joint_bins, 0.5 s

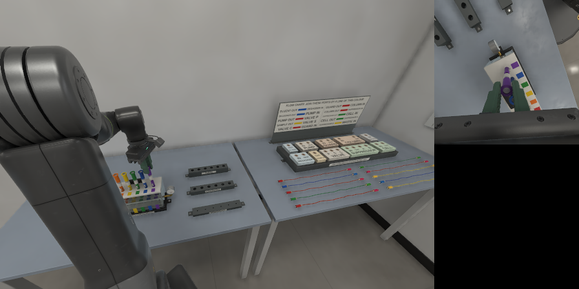R joints 16 21 90 -1 69 -54, 453 -183 236, 1 -1 -100, -61 79 -1, 18. Torso joints 431. Base. Camera -103 -60 691, 62 -55 -56, -67 -74 0

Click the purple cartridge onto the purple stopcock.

128 131 131 128 122 128 0 128 128 128 128
